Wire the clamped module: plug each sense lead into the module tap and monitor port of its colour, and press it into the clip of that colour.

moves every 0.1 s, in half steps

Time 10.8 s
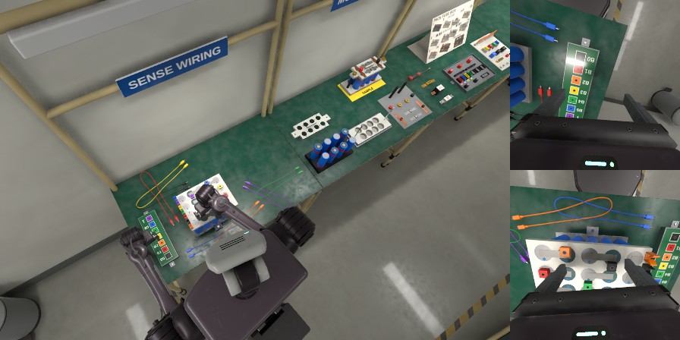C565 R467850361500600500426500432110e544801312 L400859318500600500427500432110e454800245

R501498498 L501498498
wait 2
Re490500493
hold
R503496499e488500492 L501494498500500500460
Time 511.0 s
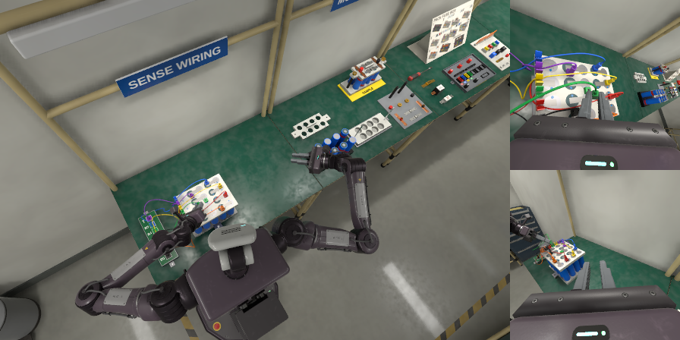C565 R558800410409534522524500597018e619784316 L458834364517560578584450521011e380796262

L508486495490522563500e511480631
L505486496490518556500e521464647
L502486497491516547500e530440641
L499490497494512539500e536426621
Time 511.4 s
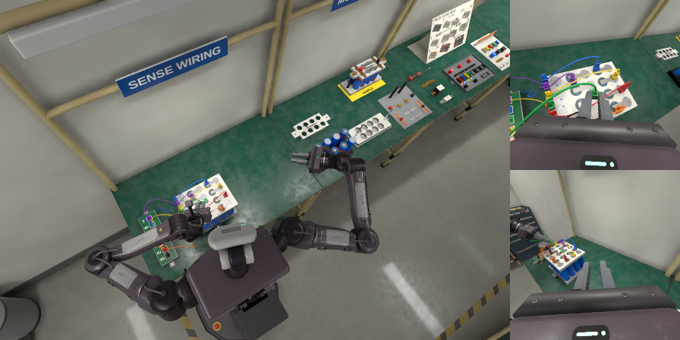C565 R558800410408534522524500597018e619783316 L460831363504568574598484510011e384787291

L498500496496508528500e531442582
L496508495495504518500
L499508494497502508500e514486523
hold
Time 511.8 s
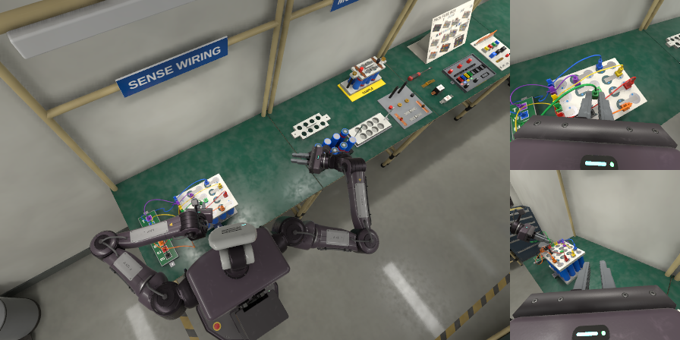C565 R558800410408534522524500597018e619784316 L460832363496569572600500506011e389779303

L499500497500500500500
hold
hold
hold
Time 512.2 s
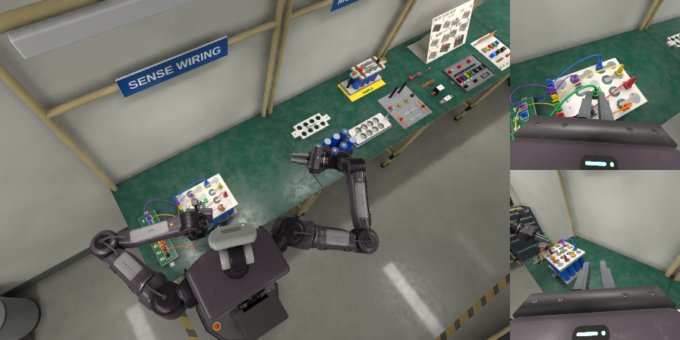C565 R558800410408534522524500597018e619784316 L460832363496569572600500506011e389779303

hold
hold
hold
hold
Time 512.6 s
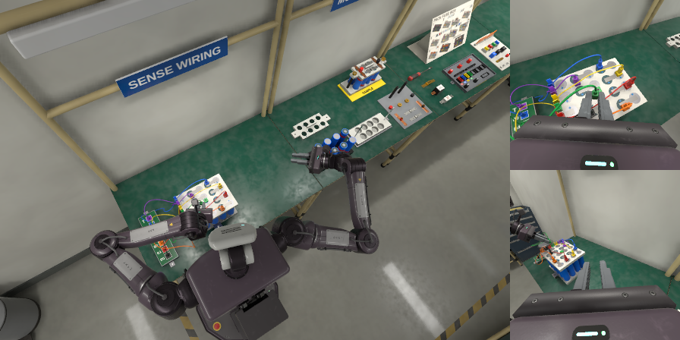C565 R558800410408534522524500597018e619784316 L460832363496569572600500506011e389779303

L500498500
L505498518e507484512
L509500537e509474520
L510506547e510484518
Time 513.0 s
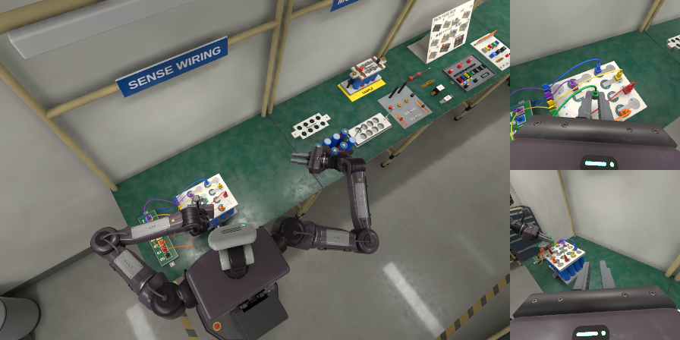C565 R558800410408534522524500597018e619783316 L461832369496569572600500506011e390776305

L511516543
L505532522
L500546504e496536483
L498548496500500500500e495536482
